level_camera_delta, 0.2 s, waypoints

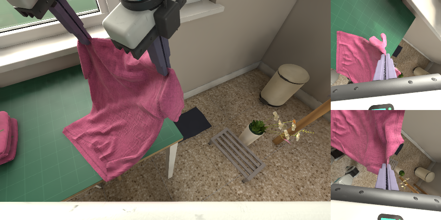R -4 234 284, 14 95 28, 58 -31 76, 2. L -224 235 410, 13 95 28, 31 -31 90, 2. Base. Head 0 55. Camera 1296, 0 82 57, 100 0 0

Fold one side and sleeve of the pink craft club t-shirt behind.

R546424537523465485498 L518413476530482492498 B500500500
